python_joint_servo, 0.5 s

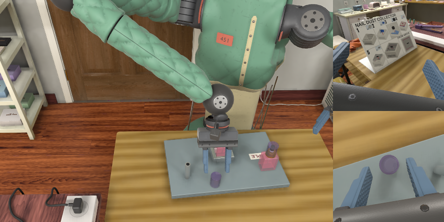R joints 119 22 -122 125 -112 54 90, 654 56 83, 45 17 -88, 35 -94 0, 52. L joints 47 89 -41 143 18 -32 -121, 637 329 303, 92 -38 -7, -39 -88 -29, 110. Torso joints 466. Camera 1243 115 841, -69 -25 -68, -34 94 -1
right.servo_j([2.075, 0.389, -2.128, 2.178, -1.949, 0.946, 1.573])
right.gripper.move(0.052)
left.servo_j([0.817, 1.558, -0.712, 2.493, 0.319, -0.556, -2.109])
left.gripper.move(0.110)
torso.move(0.466)

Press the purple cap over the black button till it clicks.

right.servo_j([2.058, 0.383, -2.130, 2.168, -1.963, 0.950, 1.570])
left.servo_j([0.816, 1.558, -0.712, 2.492, 0.319, -0.555, -2.109])
